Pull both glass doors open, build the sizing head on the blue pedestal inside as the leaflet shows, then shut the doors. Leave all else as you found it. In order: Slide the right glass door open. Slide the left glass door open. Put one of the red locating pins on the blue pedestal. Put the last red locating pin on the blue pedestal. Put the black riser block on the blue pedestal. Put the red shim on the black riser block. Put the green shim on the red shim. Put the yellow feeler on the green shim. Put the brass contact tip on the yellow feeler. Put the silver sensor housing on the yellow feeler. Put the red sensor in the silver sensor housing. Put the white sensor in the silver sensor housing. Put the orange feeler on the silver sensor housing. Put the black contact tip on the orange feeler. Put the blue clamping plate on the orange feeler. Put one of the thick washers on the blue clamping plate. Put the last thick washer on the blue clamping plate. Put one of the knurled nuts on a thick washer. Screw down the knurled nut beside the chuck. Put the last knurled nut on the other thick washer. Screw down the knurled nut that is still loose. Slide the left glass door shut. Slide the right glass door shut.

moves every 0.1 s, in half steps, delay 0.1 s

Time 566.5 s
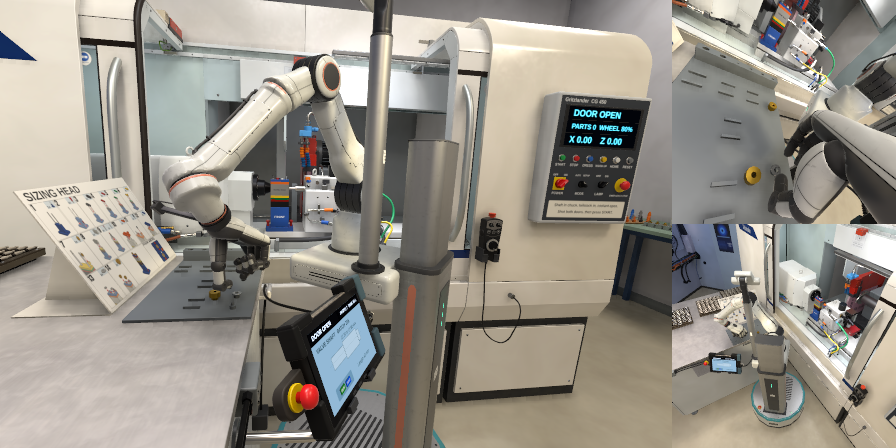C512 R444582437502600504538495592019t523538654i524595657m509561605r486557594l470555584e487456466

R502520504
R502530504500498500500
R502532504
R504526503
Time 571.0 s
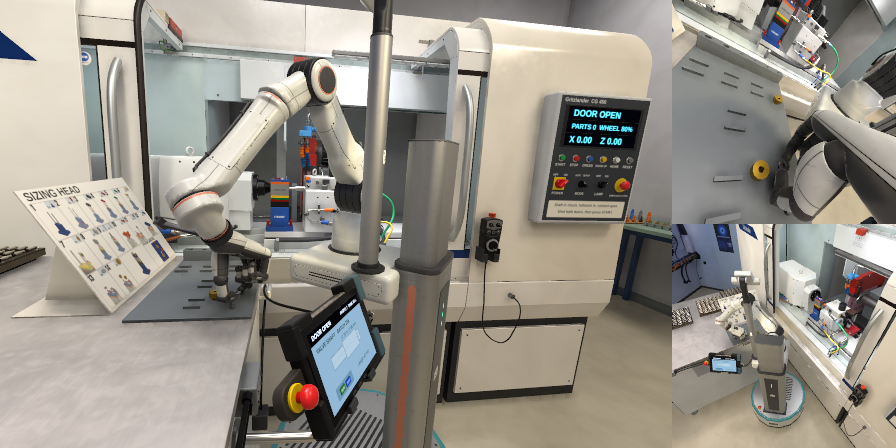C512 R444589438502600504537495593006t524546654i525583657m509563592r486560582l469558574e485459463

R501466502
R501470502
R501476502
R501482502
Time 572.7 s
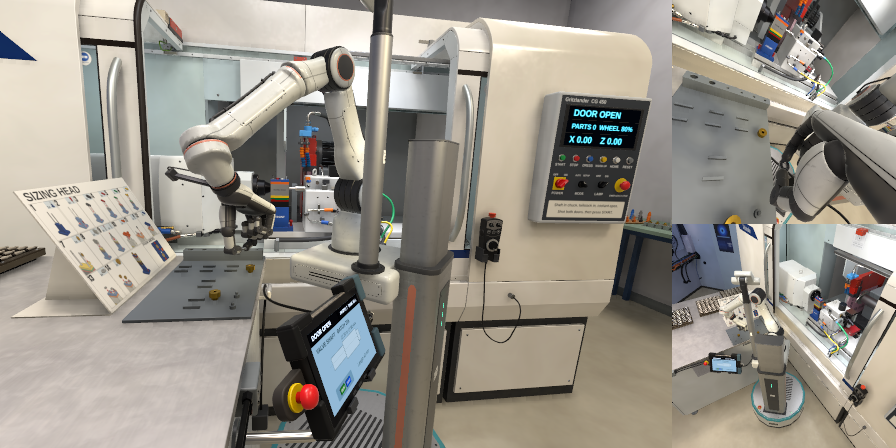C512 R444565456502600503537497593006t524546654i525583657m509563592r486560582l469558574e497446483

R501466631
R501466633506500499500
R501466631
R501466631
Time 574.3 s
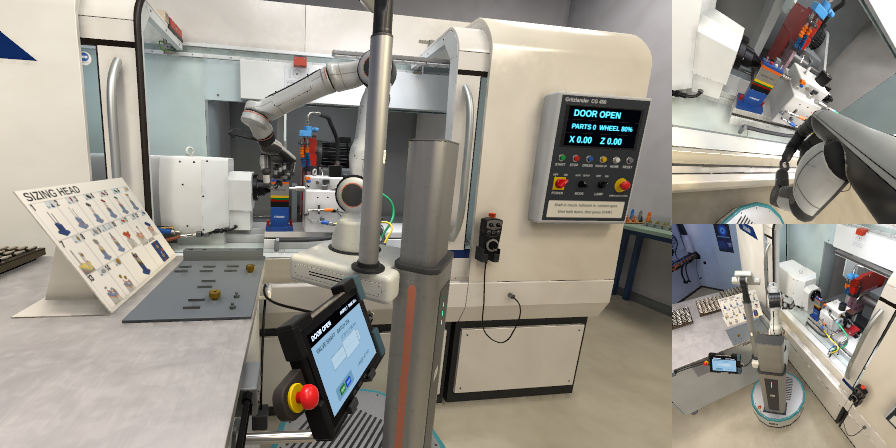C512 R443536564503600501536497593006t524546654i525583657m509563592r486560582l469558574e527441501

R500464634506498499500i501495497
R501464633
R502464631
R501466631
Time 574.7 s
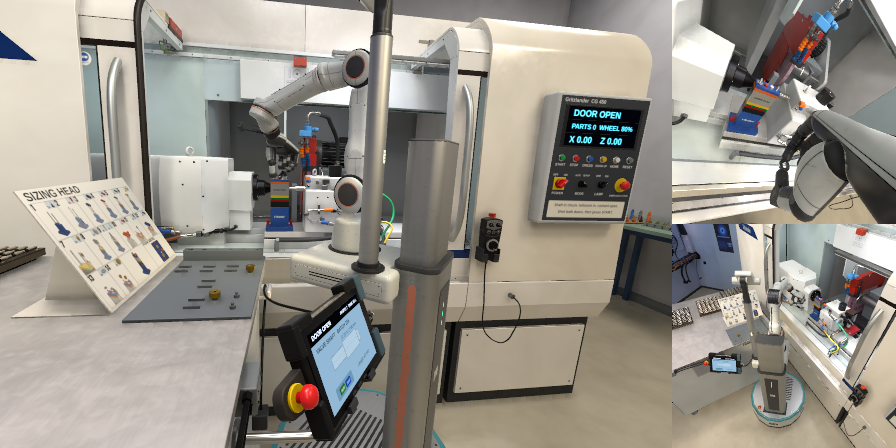C512 R443527596504600502535497594006t524546654i526583656m509563592r486560582l469558574e517441505

R501466631506500499500
R501464633
R500464630
R501466631
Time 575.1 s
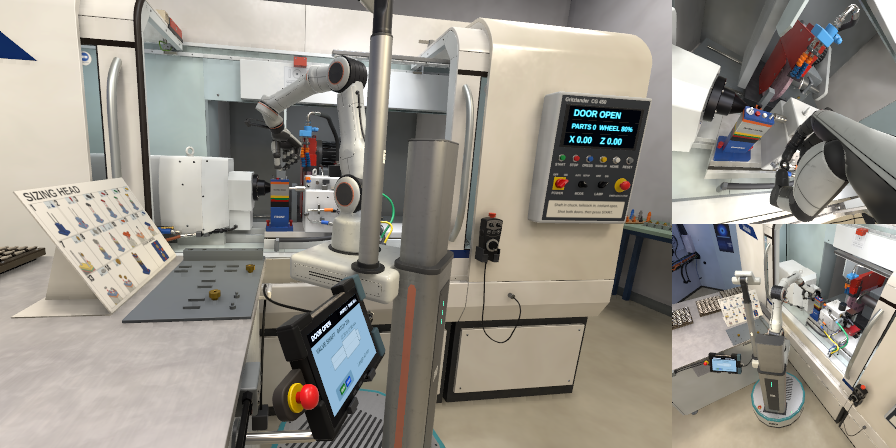C512 R443520624505600502535496594006t524545654i526583656m509563592r486560582l469558574e506443517

R501482627
R500498616
R497522589
R496540560
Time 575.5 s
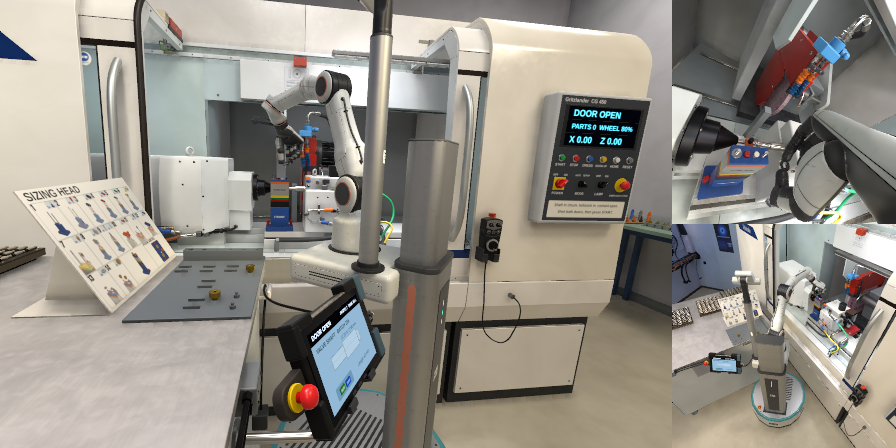C512 R443516651505600502535496594006t524545654i526583656m509563592r486560582l469558574e496449534

R496542533
R497530517504498500500
R499516507
hold
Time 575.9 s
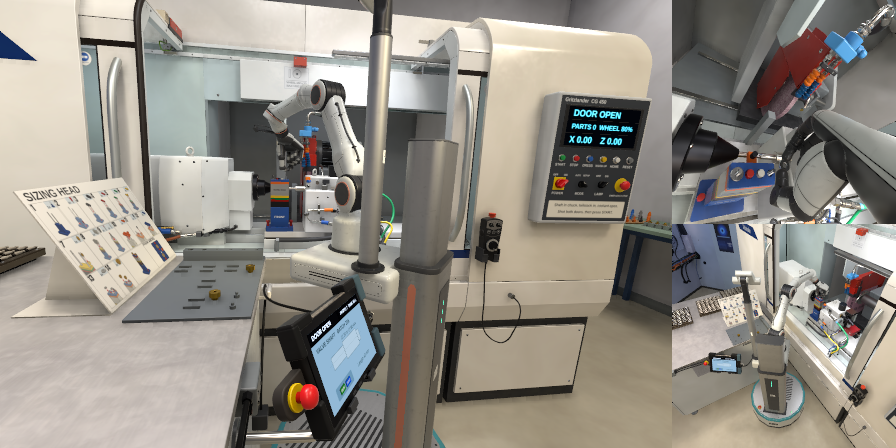C512 R442524661505600503535495594006t524545654i526583656m509563592r486560582l469558574e492453541

R499498498503500501500
hold
R501498497
Ri501496499
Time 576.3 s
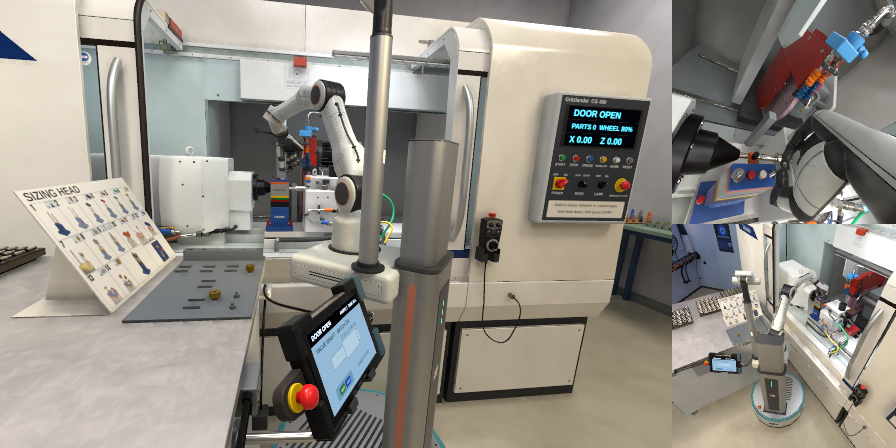C512 R442525661505600504535494594006t524545654i526583656m509563592r486560582l469558574e492453541

hold
hold
hold
hold
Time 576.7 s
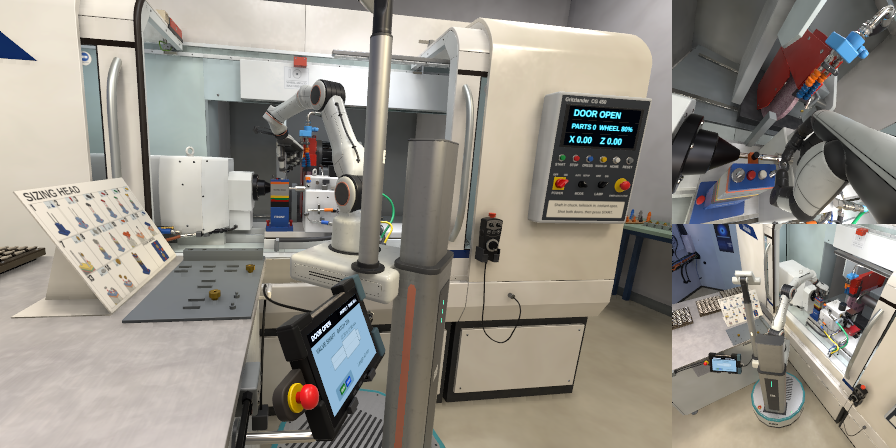C512 R442525661505600504534494594006t524545654i526583657m509563592r486560582l469558574e492453541

R504498494
hold
hold
hold
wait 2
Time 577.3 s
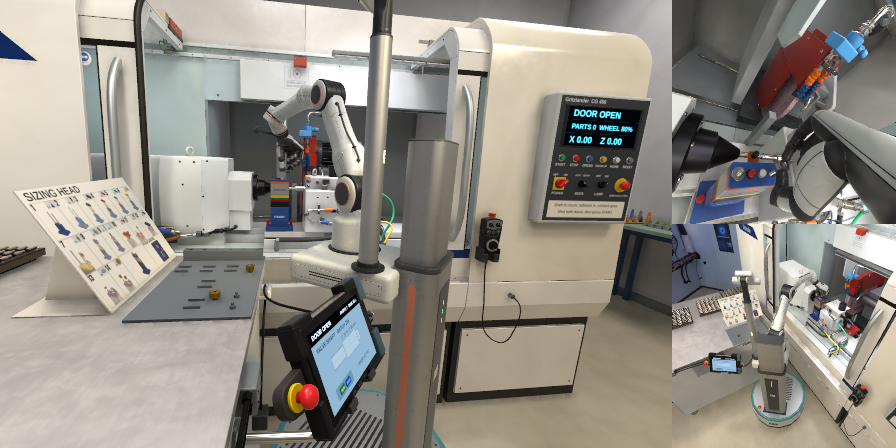C512 R442525661505600504534494594006t524545654i526583657m509563592r486560582l469558574e493453541

hold
R501504497
R501510497
R501518497
R502520499497500499500
R502518499
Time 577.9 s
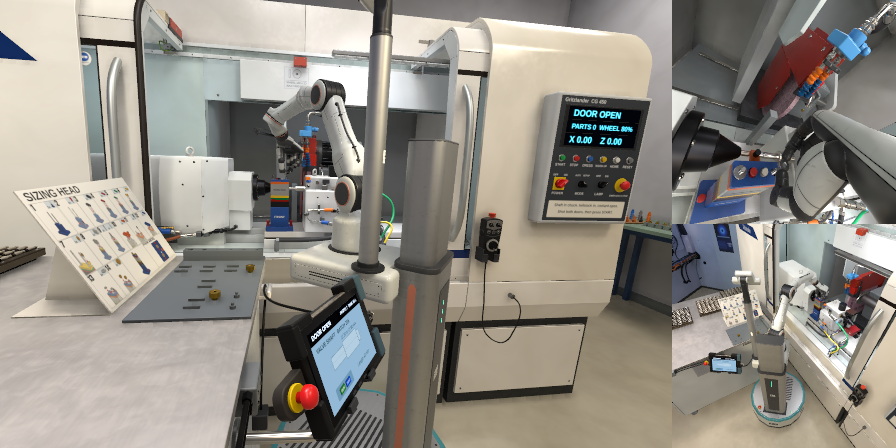C512 R442527661505600504534494594006t524545654i526583657m509563592r486560582l469558574e492453541

R502512499
hold
hold
hold
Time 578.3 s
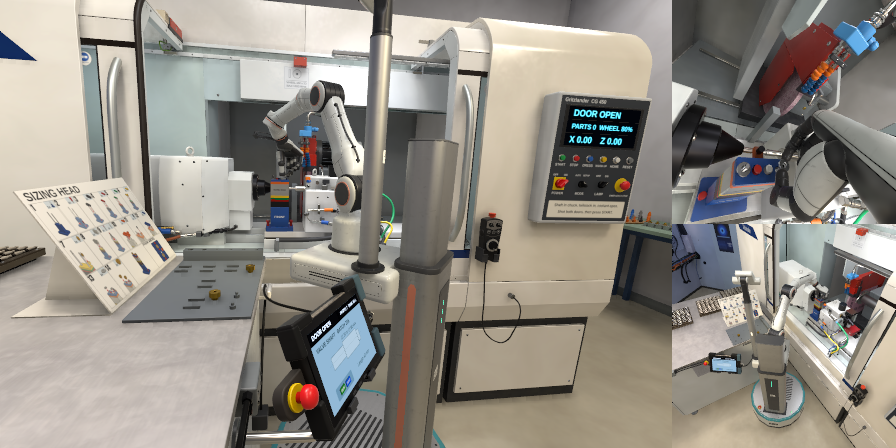C512 R442530661505600503534495594006t524545654i526583657m509563592r486560582l469558574e492454542

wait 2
R501500497
R501502497
R503502496
R504502498
R504502498
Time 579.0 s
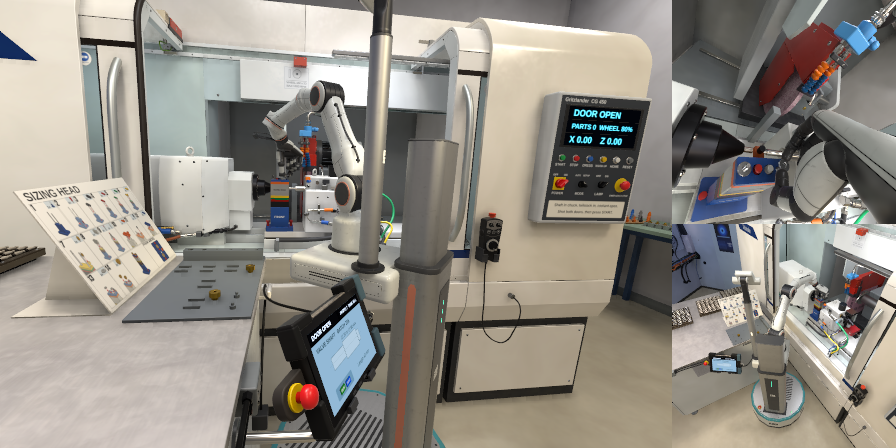C512 R442531661505600503534495594006t524545654i526583657m509563592r486560582l469558574e492454542

R501502497
R501504497
R501504497
R502504499
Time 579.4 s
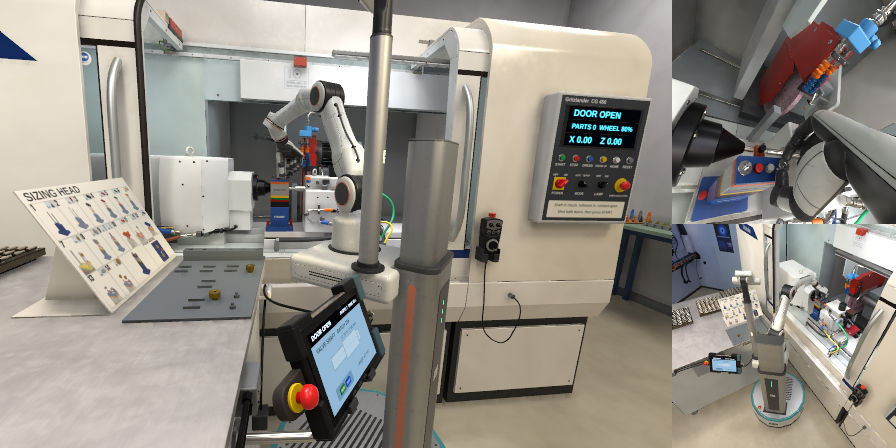C512 R442532660505600503534495594006t524545654i526583657m509563592r486560582l469558574e492454542

R502504499
hold
hold
hold
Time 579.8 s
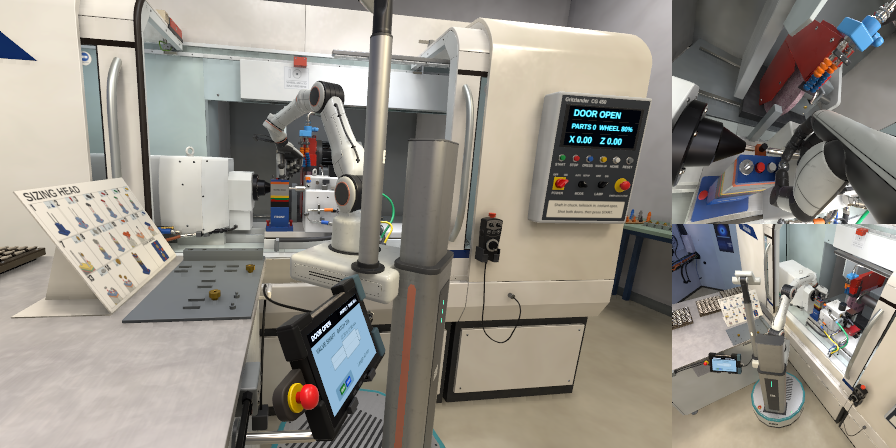C512 R442534661505600503534495594006t524545654i526583657m509563592r486560582l469558574e492454542

Rt501502500i500498499
Rt500499500i500499500
Ri500501500
Rt500498500i500502500
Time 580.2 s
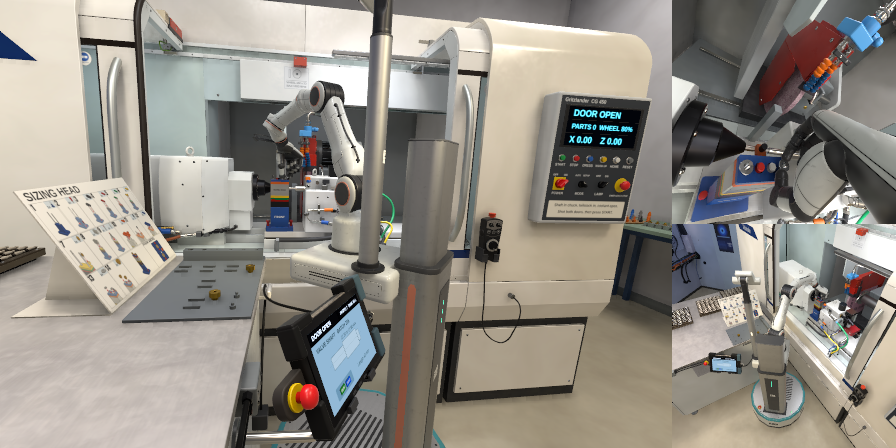C512 R442533661505600503534495594008t524544655i526583657m509563592r486560582l469558574e492454542

Rt500498500i500503500
Rt500497500i500503500
Rt500492500i499510500m500499505r500498503l501498503
Rt499491501m500499508r500496505l500498505
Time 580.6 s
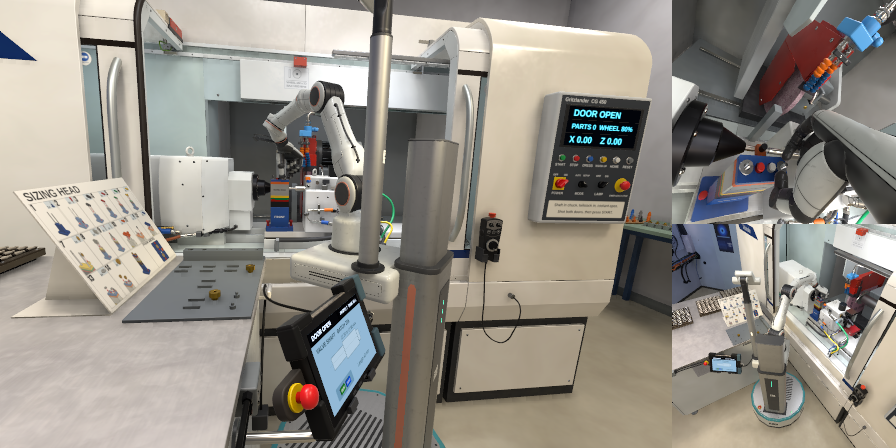C512 R442533661505600503534495594012t524542655i526587657m509563592r486560582l469558574e492454542

Rt499492500m500499510r500496505
Rt499497500i499502499m499500508r500500507
Rt500499500l501500502
Rt500501500r500501505l501500502
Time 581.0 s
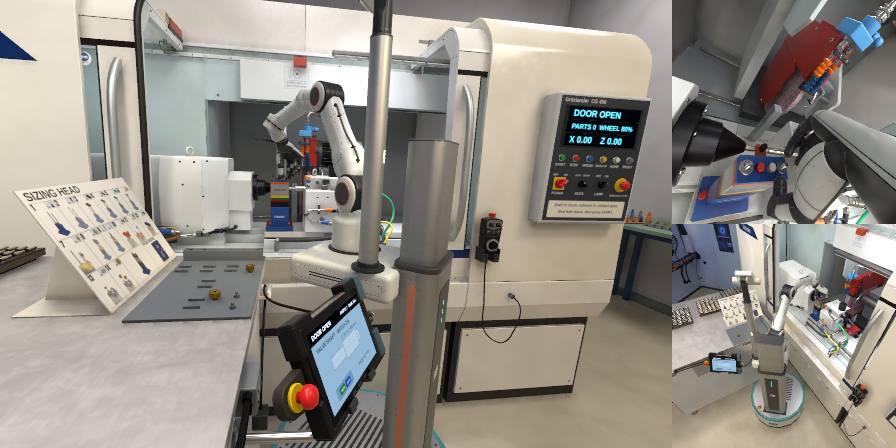C512 R442533661505600503534495594024t523534655i524595656m509562603r486557590l469556579e492454542

R504496489t501502500m500500501r500500503l500500502
R505494478l500500502
R508488458t500502500m500500501l500500502
R512480434t500502500l501500502
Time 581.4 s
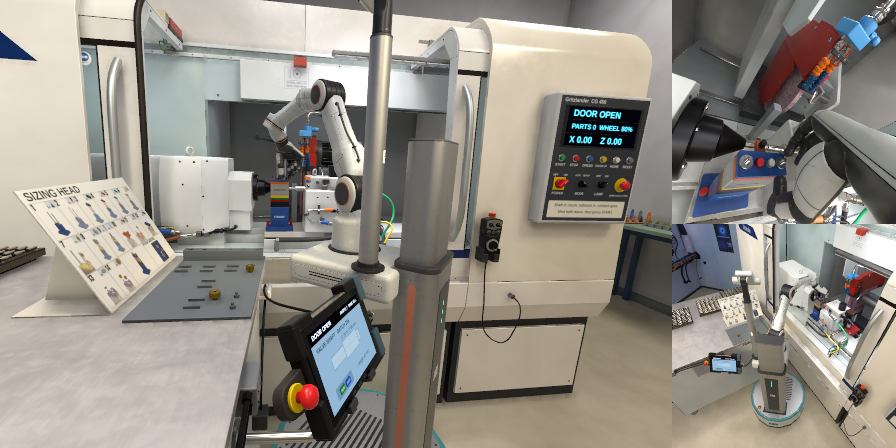C512 R442533658505600503534495594022t524536655i524595656m509562605r486557593l469556582e492453541

R515476419t500502500l501500502
R515478419
R513482427l500499501
R512484438l500499501
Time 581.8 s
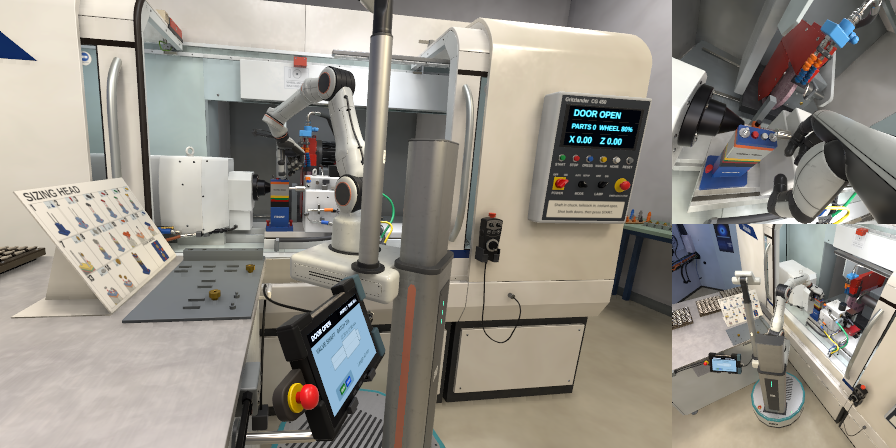C512 R445529641505600504534494594020t524537655i524596656m509562605r486557594l470556584e499446528

R508488458
R505494479
hold
hold
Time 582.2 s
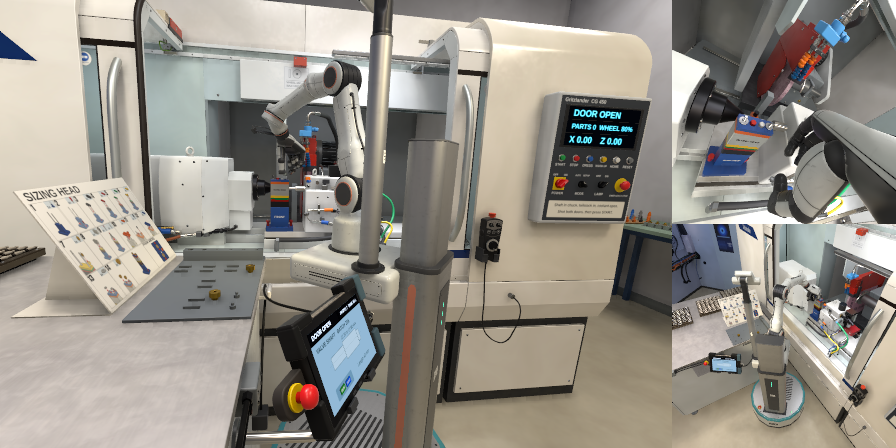C512 R446527634505600504534494594020t524538655i524596656m509562605r486557594l470555585e503444522

hold
hold
R500506473t500498500i500502500
R499514445
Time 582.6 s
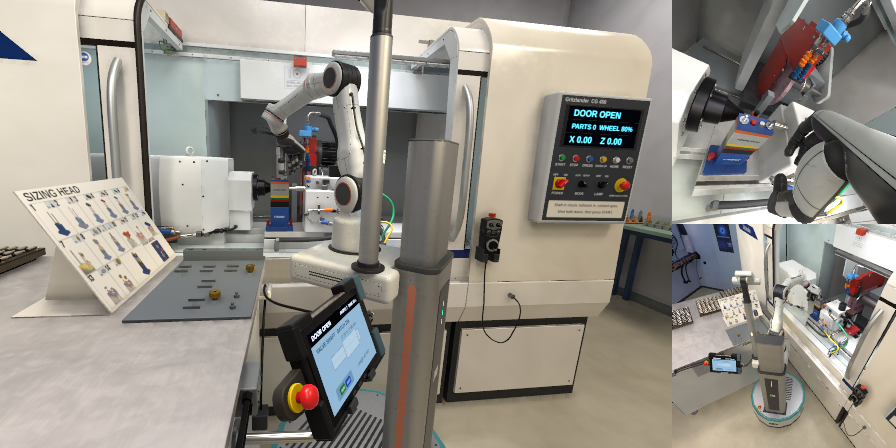C512 R446527634505600503534495594020t524538655i524596656m509562605r486557594l470555585e503444522

R497520417i500501500
R495524400501502502500
R494530385
R496532379
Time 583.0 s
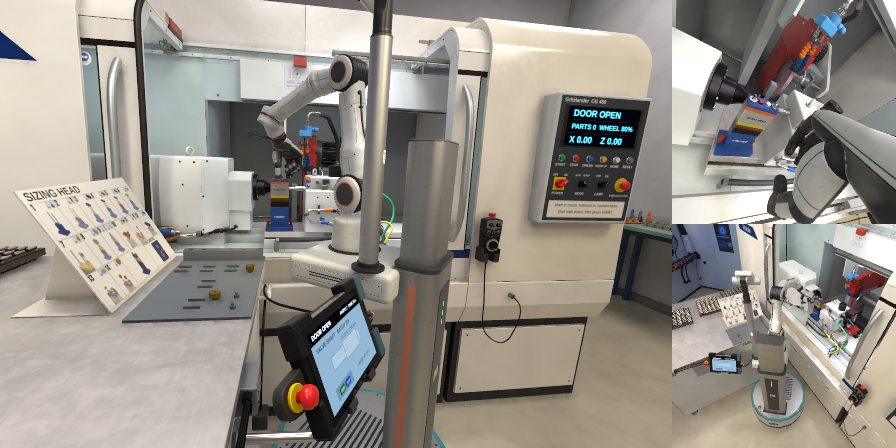C512 R445532615504600505535494593022t524536655i524597656m509562605r486557594l470555585e509442514

R495532377
R494534376496500500500
R494534376
R495534377494502501500
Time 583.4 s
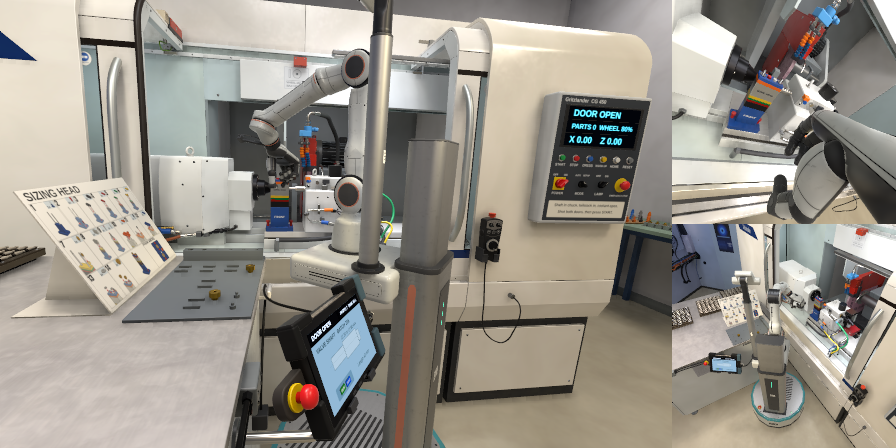C512 R444539588504600506535493593022t524536655i524597656m509562605r486557594l470555585e518441505

R496534375
R494534376
R493534378
R494534376494500501500
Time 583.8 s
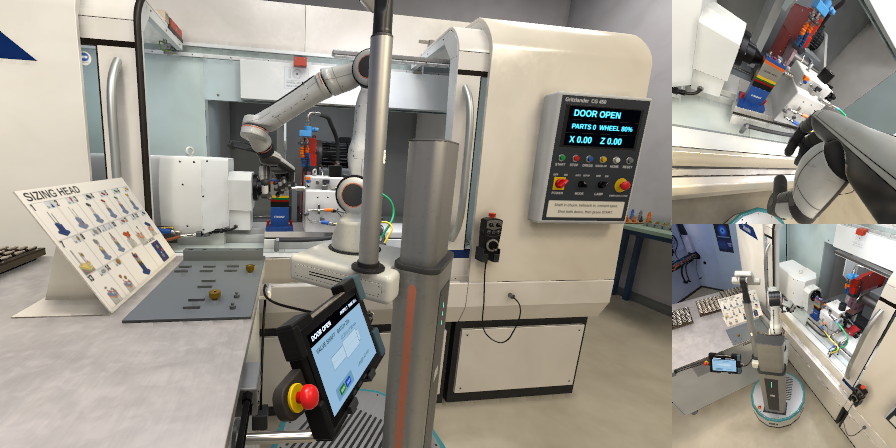C512 R443546562503600506536494593022t524536655i524597656m509562605r486557594l470555585e524441503

R494534376495502503500
R495534377
R493536374
R492534377
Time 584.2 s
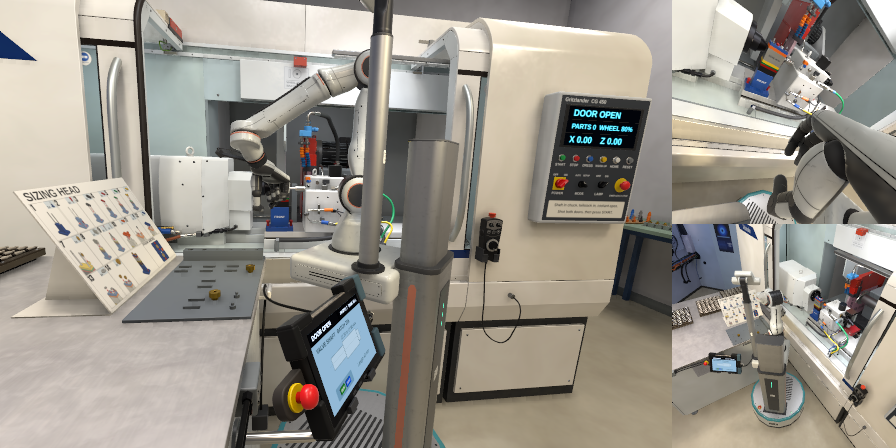C512 R441553535502600506537493593022t524536655i524597656m509562605r486557594l470555585e523441504

R494534376
R494534376
R494536380492502502500
R495542386
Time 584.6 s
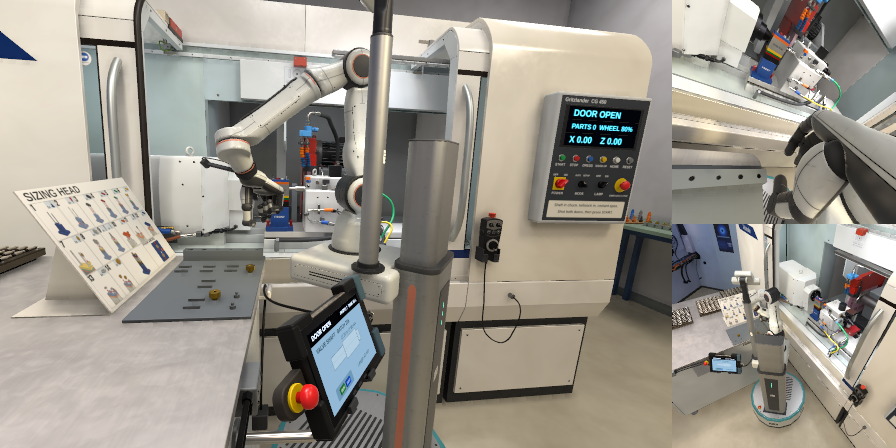C512 R440561508502600506537493593022t524536655i524597656m509562605r486557594l470555585e513441502

R499550400
R500558415
R503558438
R503552456
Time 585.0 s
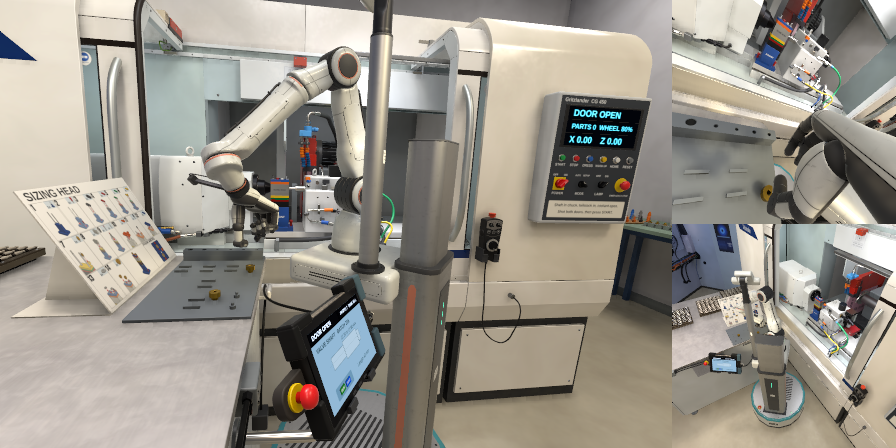C512 R440572488501600506538494592022t524536655i524597656m509562605r486557594l470555585e501443494

R504540471
R505528482
R503514492
hold
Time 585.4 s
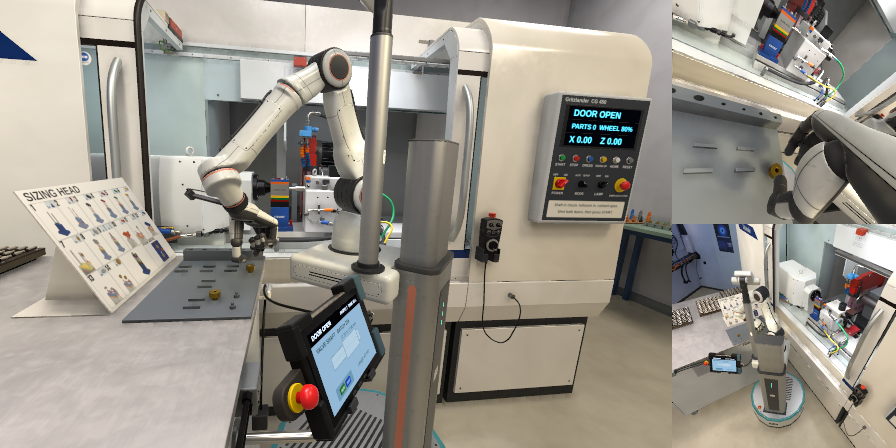C512 R441580482501600504538495592022t524536655i524597656m509562605r486557594l470555585e494446488

hold
R501500502
hold
hold
hold
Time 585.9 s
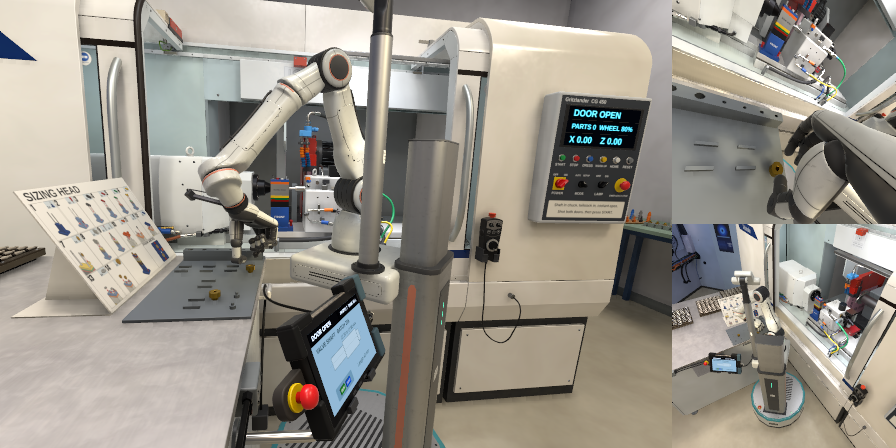C512 R441581481501600503538497592022t524536655i524597656m509562605r486557594l470555585e494446488

hold
hold
R500500504
R501500506
hold
R501498502
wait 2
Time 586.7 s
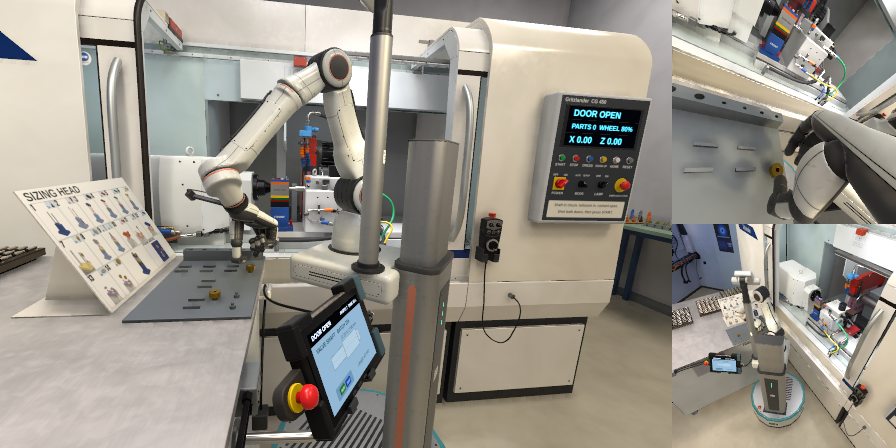C512 R440581482501600503538497592022t524536655i524597656m509562605r486557594l470555585e494446488

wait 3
R504510503
R504522503
R504532503
R504536503
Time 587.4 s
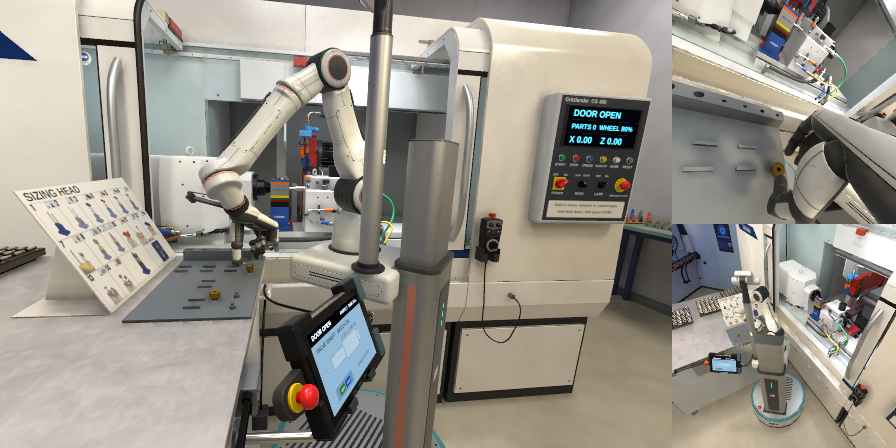C512 R441582482501600503538497592022t524536655i524597656m509562605r486557594l470555585e493446487

R504528503
R503516501
R501506502
hold
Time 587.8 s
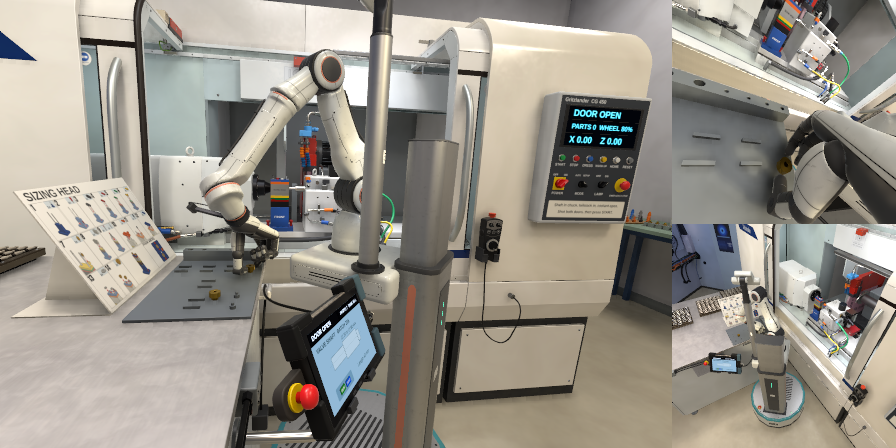C512 R441589482501600503538496592022t524536655i524597656m509562605r486557594l470555585e489448485

R501498502
hold
Rt500504500i500497500
Rt500506500i500495500
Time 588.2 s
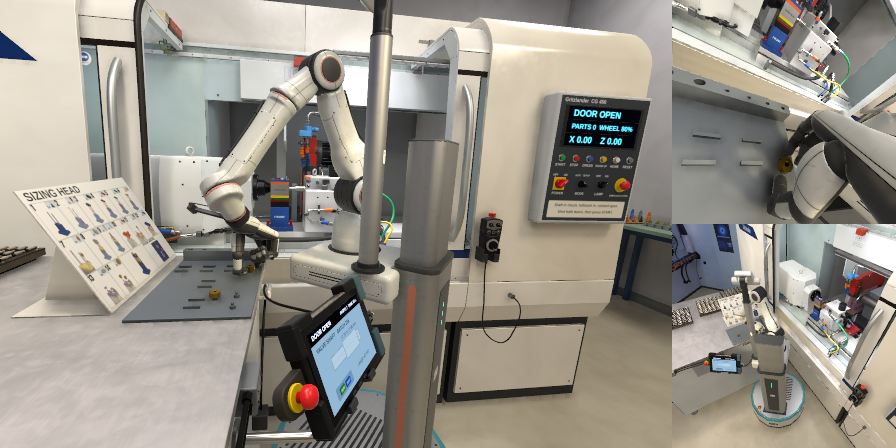C512 R441589482501600503538497592022t524536655i524597656m509562605r486557594l470555585e489448485

hold
Ri500495500
Ri500495500
Rt500496500i501495500
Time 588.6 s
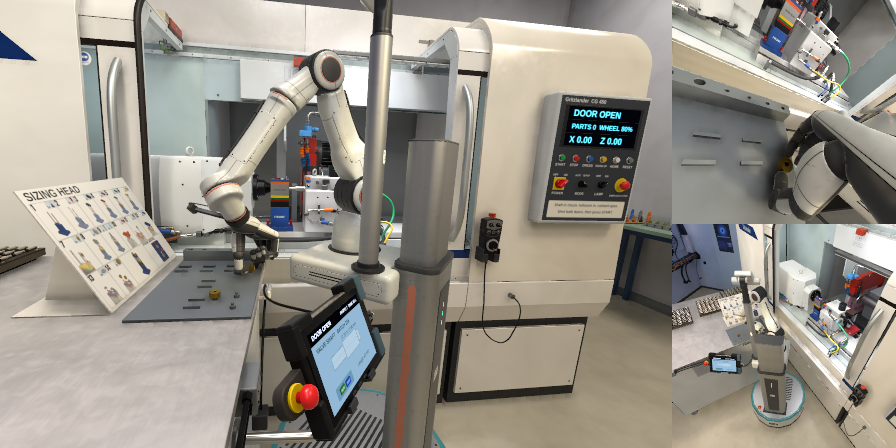C512 R441589482501600503538497592014t524542655i524593656m509562605r486557594l470555585e489448485

Ri501495500
Ri501495500
Ri500495500
Rt501505499i500499499l500500499
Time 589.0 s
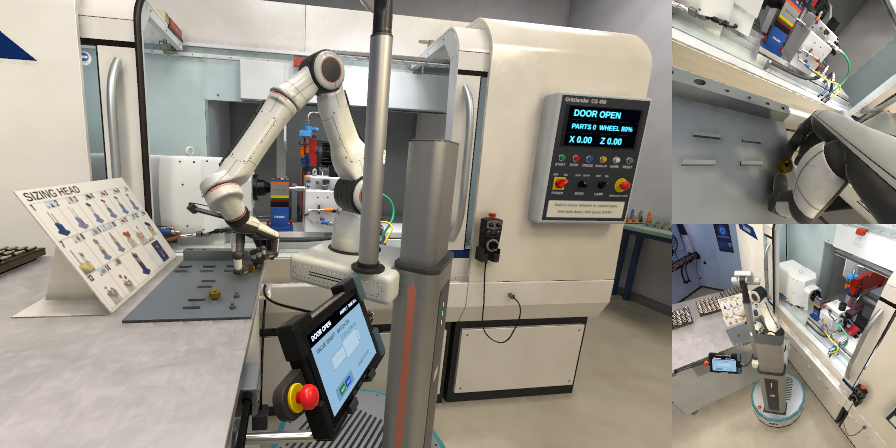C512 R441589482501600503538497592015t524538655i525587657m509562605r486557594l470555585e489448485

Rt501509499i500497498m500500497r500500497l501501497
Rt501510498i501495497m500500495r500500496l501501496
Rr500500496l501501496
Ri501494497m500500495r500500496l501501496
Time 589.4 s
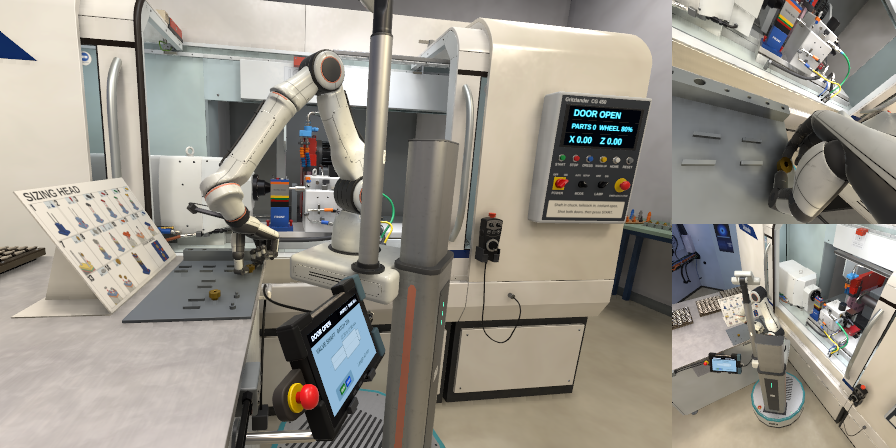C512 R441589482501600503538497592010t525542655i525586656m509562602r486557591l470556582e489448485

Rt500505498m500500496r500500496l501501497
R501494502m500500496r500501496l500501497
R501488502m500500496r500501496l500501497
R501476502i501494498m500500496r499501496l500501497
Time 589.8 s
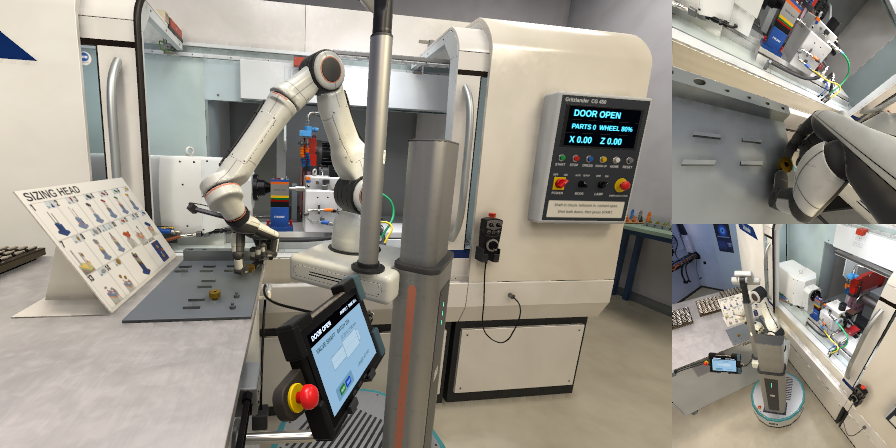C512 R441589482501600503538497592010t525543654i525586656m509562597r486557586l470557577e489448485

R503468501m500500496r499501496l500501497
R503468501m500501496l500501497
R503472501r500502498
R501476502
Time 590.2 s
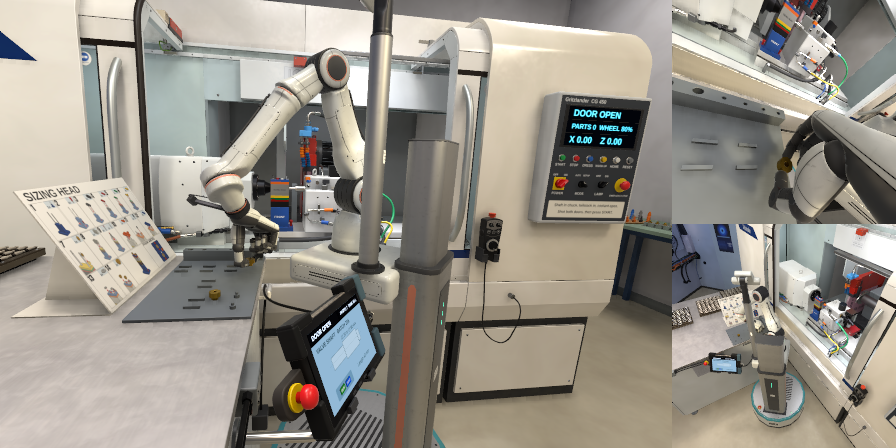C512 R441583482501600503538497592010t525543654i525586656m509562591r486558581l469559573e493446488

R501482502m500501499r500502499
R501490502
R501496502
hold
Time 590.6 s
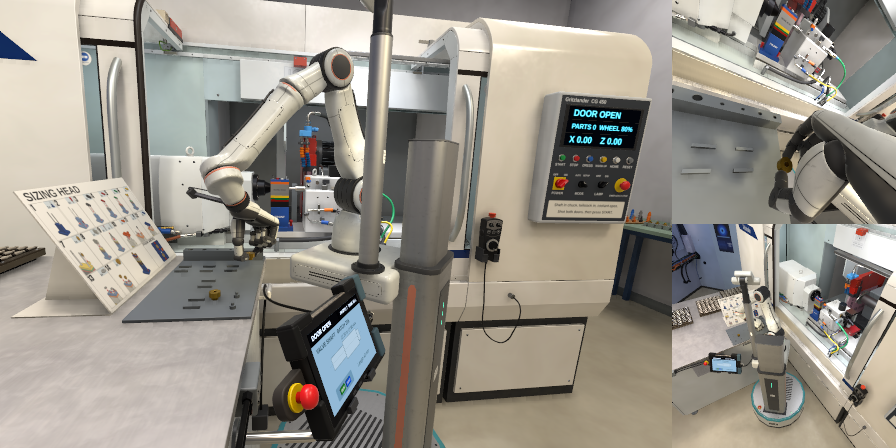C512 R441580482501600503538497592011t525543654i525586656m509564589r486560580l469559572e496445489

hold
R501498502
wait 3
R502480504
R502458508
